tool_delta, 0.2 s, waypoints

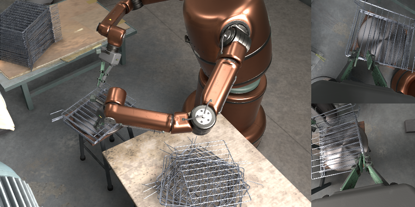R -242 1261 1386, -34 83 -44, -79 1 62, 3. L -212 1254 1102, -33 90 27, 63 0 78, 26. Camera 1785, 2 71 70, 100 -3 0

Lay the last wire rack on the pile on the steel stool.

R498499503500499500497 L499500505500500501485
